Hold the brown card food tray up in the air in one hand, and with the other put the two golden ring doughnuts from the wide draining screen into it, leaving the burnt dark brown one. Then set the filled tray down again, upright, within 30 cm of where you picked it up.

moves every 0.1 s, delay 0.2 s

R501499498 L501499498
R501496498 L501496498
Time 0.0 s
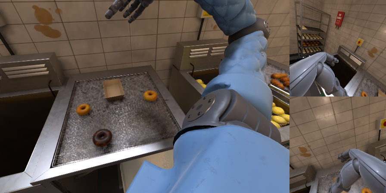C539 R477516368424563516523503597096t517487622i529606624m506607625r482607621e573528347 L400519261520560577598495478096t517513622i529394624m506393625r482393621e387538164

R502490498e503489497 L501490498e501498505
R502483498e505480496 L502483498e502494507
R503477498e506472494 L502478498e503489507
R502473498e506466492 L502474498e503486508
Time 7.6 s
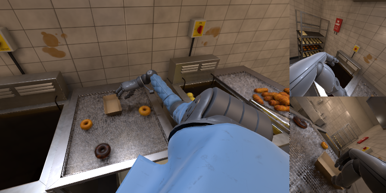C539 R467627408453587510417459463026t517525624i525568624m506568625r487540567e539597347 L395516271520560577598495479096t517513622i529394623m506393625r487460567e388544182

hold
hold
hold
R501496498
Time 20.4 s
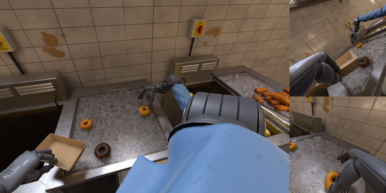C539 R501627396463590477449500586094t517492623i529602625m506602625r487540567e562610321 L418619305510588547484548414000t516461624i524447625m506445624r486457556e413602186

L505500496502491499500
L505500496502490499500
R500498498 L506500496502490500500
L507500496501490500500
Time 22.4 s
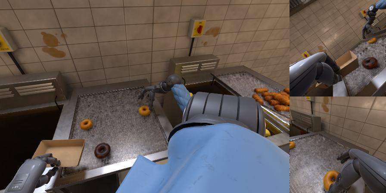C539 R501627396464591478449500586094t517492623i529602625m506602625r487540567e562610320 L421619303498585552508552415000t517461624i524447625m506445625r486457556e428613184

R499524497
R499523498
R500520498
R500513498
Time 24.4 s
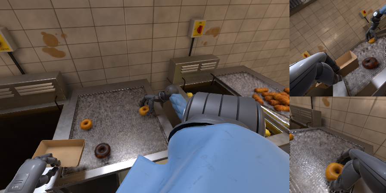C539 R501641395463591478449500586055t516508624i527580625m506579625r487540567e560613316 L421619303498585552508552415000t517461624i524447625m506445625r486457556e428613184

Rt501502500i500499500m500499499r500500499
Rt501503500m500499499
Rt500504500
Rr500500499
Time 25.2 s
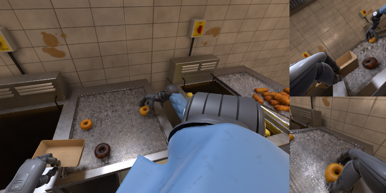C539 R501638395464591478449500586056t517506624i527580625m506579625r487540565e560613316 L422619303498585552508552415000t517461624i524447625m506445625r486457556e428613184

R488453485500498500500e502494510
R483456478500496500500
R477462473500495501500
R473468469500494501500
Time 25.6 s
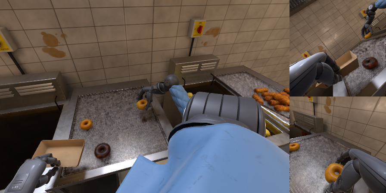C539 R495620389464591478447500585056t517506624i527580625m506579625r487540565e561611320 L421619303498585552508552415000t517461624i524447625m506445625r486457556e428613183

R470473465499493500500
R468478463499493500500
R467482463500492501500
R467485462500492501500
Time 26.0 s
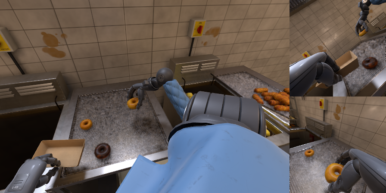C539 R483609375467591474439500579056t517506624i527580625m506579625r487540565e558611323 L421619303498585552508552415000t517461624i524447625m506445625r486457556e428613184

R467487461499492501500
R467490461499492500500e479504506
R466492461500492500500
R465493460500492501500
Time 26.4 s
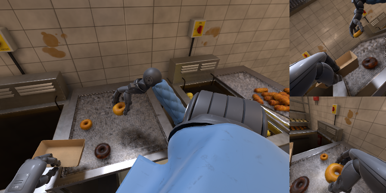C539 R468604359470590470430500571056t517506624i527580625m506579625r487540565e551611326 L422619303498585552508552415000t517461624i524447625m506445625r486457556e429613184

R466494460500492501500
R466495460500493501500
R466497460499493501500
R466498460499494500500e467505496
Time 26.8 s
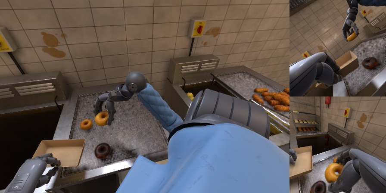C539 R453602342473590467422500563056t517506624i527580625m506579625r487540565e540613328 L422619303498585552508552415000t517461624i524447625m506445625r486457556e429613184

R466500461500494500500e466505492
R466502461500495501500
R469507463500497501500
R474512468
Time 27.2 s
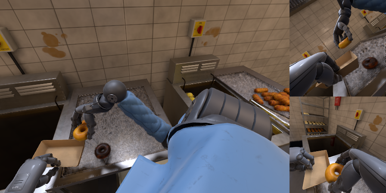C539 R438603325476590464417500556056t517506624i527580625m506579625r487540565e526614325 L422619303498585552508552415000t517461624i524447625m506445625r486457556e429613184

R483517478
R493521490
R500523498
R502521500
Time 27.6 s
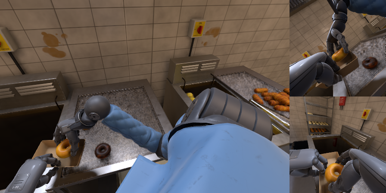C539 R430610315476590464417500555056t517506624i527580625m506579625r487540565e523617319 L422620303498585552508552415000t517461624i524447625m506445625r486457556e429614184

R501515500
hold
hold
R501499499
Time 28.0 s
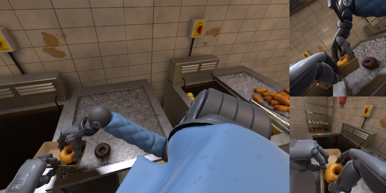C539 R430617315476590463416500555056t517506624i527580625m506579625r487540565e527618317 L422620303498585552508552415000t517461624i524446625m506445625r486457556e429613184

hold
Rt500503500i500499500m500499500
Rt500501500i500503500m500504500
Rt500499500i501508500m500509500r500500501
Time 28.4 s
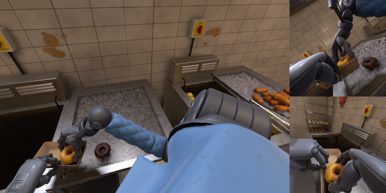C539 R430617315475590463417500555056t517506624i527580625m506579625r487540565e527618317 L422620303498585552508552415000t517461624i524446625m506445625r486457556e429613184

Rt500499500i501508500m500510500r500500502
Rt500499500i501507500m500508500 Lt501489496i499509497
Rt500499500i500503500m500506500
R501494500t500495500i500505500m500508500
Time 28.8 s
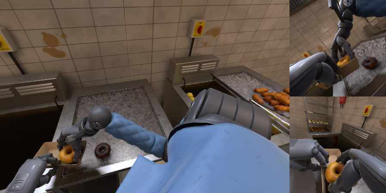C539 R430617315476590463416500555067t517505624i527589625m506588625r487540567e527618317 L422620303498585552508552415000t517460624i524446625m506445625r486457556e429613184

R501486500t500491500i501506500m500511499
R501479499m500510499
R500474498t500496500m500503500
R499474509i500502499m500499500
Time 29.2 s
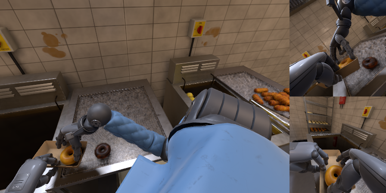C539 R430612316475590464417500555083t517497624i528595625m506599624r487540567e524618318 L422620303498585552508552415000t516461624i524447625m506444625r486457556e429613184

R496477527500502500500m500497500
R494486543500505500500i500501500m500498500 L499498500500502500500
R493496551500507500500 L497498501501506499500
R492504554500509500500 L495498501502509499500
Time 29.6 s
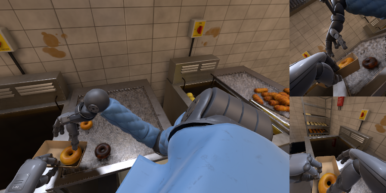C539 R428604326474590464419500558084t517496624i528597624m506597624r487540567e518614325 L422619303498585552507552415000t516461624i524447625m506444625r486457556e428613184

R492510554500510500500 L495498500502510499500
R492516552500510500500 L495498500501511499500
R493522549500509501500 L496498500501511499500t503489496i499507497m500504498
R494527544500509501500 L496498500502510499500
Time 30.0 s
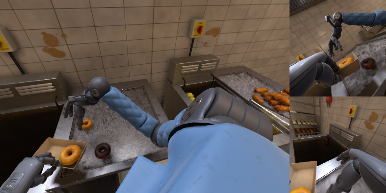C539 R424608350470590467427501569084t517496624i528597625m506597624r487540567e518610330 L420619304507584553495554416000t516461624i524447625m506444625r486457556e418606183

R495531537501508500500 L496499500502510499500
R497530527501506500500 L496498500501510499500
R498527516 L496498500501510499500
R499518507501502500500 L497498500502510499500
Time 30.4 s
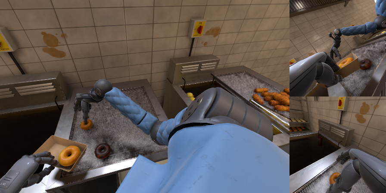C539 R422621367466589470435501576084t517496624i528597625m506597624r487540567e518610331 L418619304516583553483555418000t517461623i524447625m506445625r486457556e410599183

R500507502 L497498500502510499500
L497498500502510499500
L496498501502510499500
L496498501501511499500
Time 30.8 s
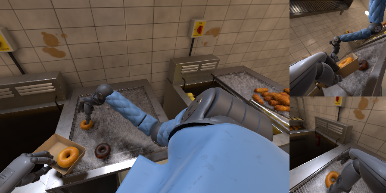C539 R421626369466590471436500577084t517496624i528597625m506597624r487540567e519611330 L416619305525582552472558423000t517461623i524447625m506445625r486457556e410598188

L496498501501511500500
L496498501501510500500
L495498501501510499500
L496498500501508499500
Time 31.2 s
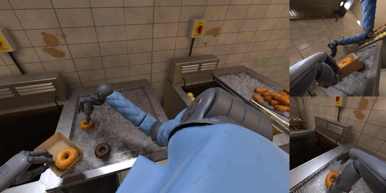C539 R421626369466590472436500577084t517496624i528597625m506597624r487540567e519611330 L414619305534580549461559430000t517461623i524447625m506445625r486457556e410596195

hold
hold
hold
hold
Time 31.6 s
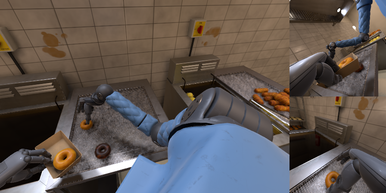C539 R421626369466590472436500577084t517496624i528597625m506597624r487540567e519611330 L413619306538580547456560433000t517461623i524447625m506445625r486457556e410595198

R499509498
R498519497500500501500
R499525496
R500524497
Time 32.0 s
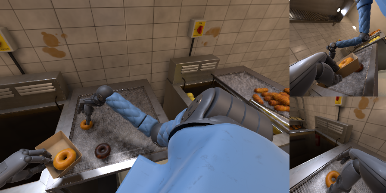C539 R421631369466589471436500577084t517496624i528597625m506597624r487540567e519612329 L413619306538580547456560433000t517461623i524447625m506445625r486457556e410595199

R500522498
R500519499
R500510499
hold
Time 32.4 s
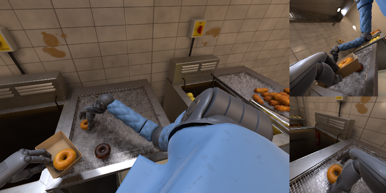C539 R420641368465589471436500577084t517496624i528597625m506597624r487540567e520613326 L413619306538580547456560433000t517461623i524447625m506445625r486457556e410595198

R501498499
hold
Rt500502500i500498500m500497500
Rt500508500i499493500m500491500
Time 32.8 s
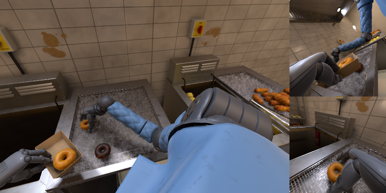C539 R421642368465589471436500577084t517496624i528597625m506597624r487540567e520613326 L413619306538580547456560433000t517461623i524447625m506445625r486457556e410595198

Rt500511500i499489500m500488500
Rt500511500i499489500m500488500
Rt500511500i499490500m500488500
Rt500510500i499489500m500488500
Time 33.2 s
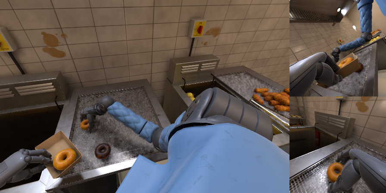C539 R421642368465589471436500577063t517506624i527586625m506585624r487540567e520613326 L413619306538580547456560433000t517461623i524447625m506445625r486457556e410595198

Rt500510500i499489500m500488500
Rt500510500i499489500m500495500
Rt500510500i499494500m500494500
Rt500500499i500497499m500498499
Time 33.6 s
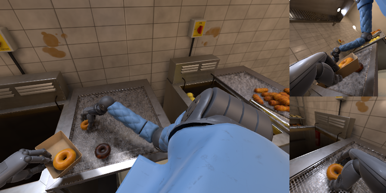C539 R421642368465589471436500577044t516514624i526575625m506575625r487540567e520613326 L413619306538580547456560433000t517461623i524447625m506445625r486457556e410595198

Rt501500499i500497499m500496499r500500499
Rt501501499i500496499m500496499r500500498
R500497499
R500486498
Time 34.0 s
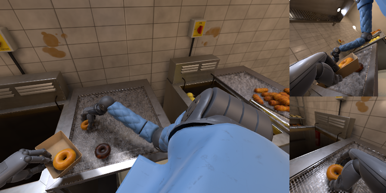C539 R421642368465589471436500577044t517512623i526573625m506573625r487540566e520613326 L413619306538580547456560433000t517461623i524447625m506445625r486457556e410595198

R500473498500499500500m500497500
R500462497500495500500
R500456494500490500500
R499457491500486500500
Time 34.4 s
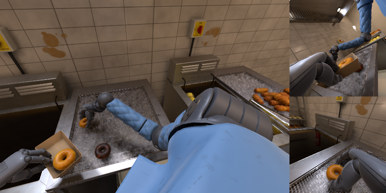C539 R420632368466589470434500575043t517513623i526572625m506572625r487540565e519612328 L413619306538580547456560433000t517461623i524447625m506445625r486457556e410595198

R498462488500483500500
R497466485500482500500
R497470483500482500500
R497475480500482500500
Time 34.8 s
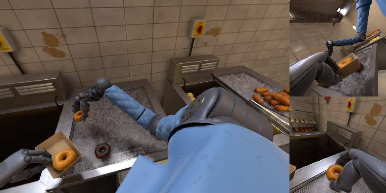C539 R419616363474589464418500558042t517513623i526572625m506572625r487540565e516605336 L413619306538580547456560433000t517461623i524447625m506445625r486457556e410595198

R496478478500482500500
R495481475500482500500
R495484473500482500500
R495487472500482500500 Lt503489497m500505497
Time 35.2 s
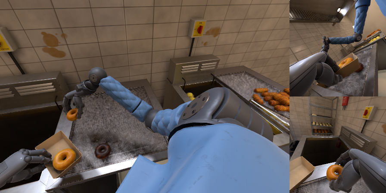C539 R418607354485590458406500533042t517513623i526572625m506572625r487540565e511601340 L413619306538580547456560433000t517461623i524447625m506445625r486457556e410595198

R495489471500482500500 Lt501488497m500504498
R494491469500482500500
R494493466500482500500
R493496462500482500500
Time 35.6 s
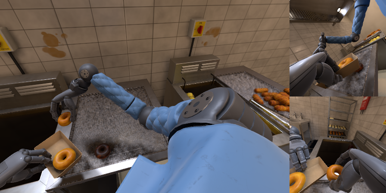C539 R416602341497590456400500507042t517513623i526572625m506572625r487540565e505598341 L413619306538580547456560433000t516461624i524447625m506445625r486457556e410595198

R493500460500483500500e480500488
R494509462500488500500
R496518468500494500500
R498522482500498500500
